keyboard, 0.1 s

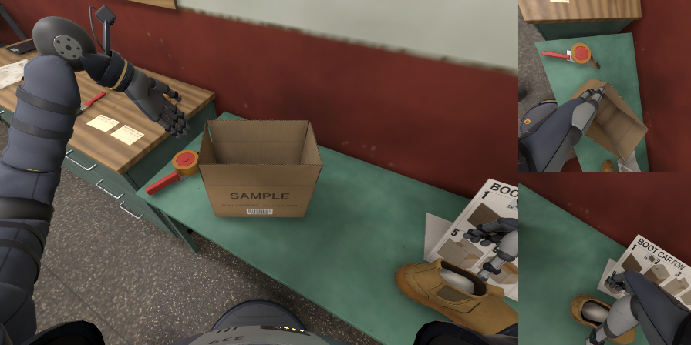R 468 457 137, -26 95 -19, 52 30 80, 96, tips 15 -10 124, 21 103 125, 4 103 125, -12 104 121, -28 103 103. L -146 278 423, 95 29 10, 31 -89 -33, 30, tips 56 -104 74, 26 -143 97, 5 -154 102, -18 -145 98, -40 -123 85. Base. Head 0 52. Camera 1462, 0 79 62, 100 0 0

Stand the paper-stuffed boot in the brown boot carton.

R> d15 f8 s13 q2 l3
